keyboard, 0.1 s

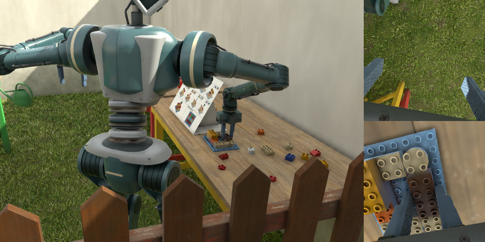R 229 614 1353, -1 100 1, 97 1 25, 31. L -485 371 1367, 0 100 0, -93 0 35, 110. Base. Camera 653, 1 37 93, 100 -2 0

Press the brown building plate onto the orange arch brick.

R> x31
